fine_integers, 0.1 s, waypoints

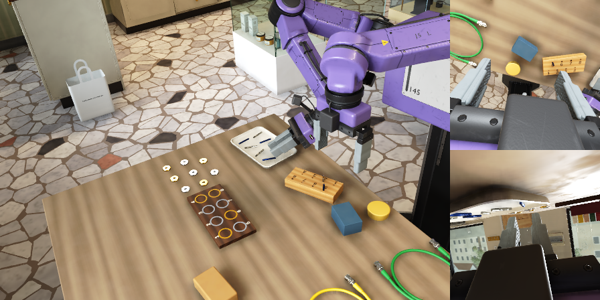R 487 -242 40, 77 -39 -50, 45 89 0, 21. L 568 68 236, 0 0 -100, 0 -100 0, 94. Camera 1116 541 778, -41 -70 -59, -81 57 -10
48667,-24230,4019,4824,20509,-2826,2070,56784,6845,23596,-31412,-3,-1,9400

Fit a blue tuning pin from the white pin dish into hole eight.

48660,-24276,3715,4894,20563,-2745,1985,56743,6848,23621,-31412,-2,-5,9400
